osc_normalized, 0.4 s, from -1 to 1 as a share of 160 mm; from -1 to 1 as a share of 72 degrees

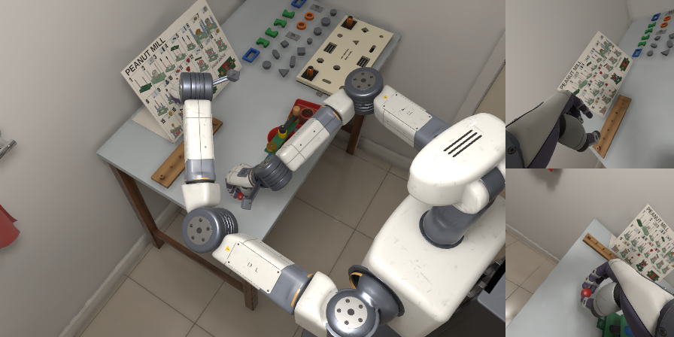R 535 70 95, 0 0 -100, 98 20 0, 11, tips 15 32 124, 24 59 126, 6 58 125, -10 42 56, -22 41 51. L 730 37 301, 0 0 -100, -94 33 0, 15, tips 15 -25 125, 15 -68 125, 6 -43 74, -10 -40 66, -21 -40 59. Base. Camera 45 480 1268, 38 -36 -85, -71 -70 -2

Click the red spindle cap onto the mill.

[0.046, -0.368, 0.458, 0.000, 0.000, 0.000, 1.00, 0.000, 0.007, 0.000, 0.000, 0.000, 0.000, 0.001, -0.009, -0.003, 0.001, 0.008, 0.001, 0.000, 0.000, 0.000, 0.000, 0.000, 0.000, 0.000, 0.000, 0.000, 0.68, 0.000, 0.000, 0.000, 0.000, 0.000, 0.000, 0.000, 0.000, 0.000, 0.000, 0.000, 0.000, 0.000, 0.000, 0.000, 0.000, 0.000, 0.000]
